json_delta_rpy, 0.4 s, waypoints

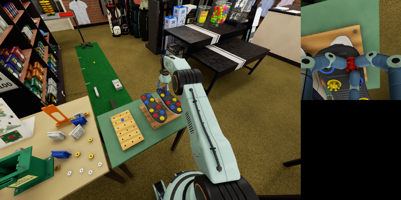R 642 -149 131, -7 0 -100, -53 -85 4, 19, tips 0 -16 131, 16 7 133, -11 15 133. Base. Camera 46 183 773, 62 -22 -76, -34 -94 0

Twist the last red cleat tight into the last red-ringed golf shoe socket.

{"arm": {"position": {"x": -4.7, "y": 22.4, "z": 30.4}, "rotation": {"roll": 0.4, "pitch": -3.8, "yaw": 14.2}, "grip": 0.21, "thumb": {"thumb_x": 0.0, "thumb_y": -6.9, "thumb_z": 0.3}, "index": {"index_x": 5.9, "index_y": 3.5, "index_z": -0.1}, "middle": {"middle_x": -6.9, "middle_y": 1.9, "middle_z": -0.1}}}
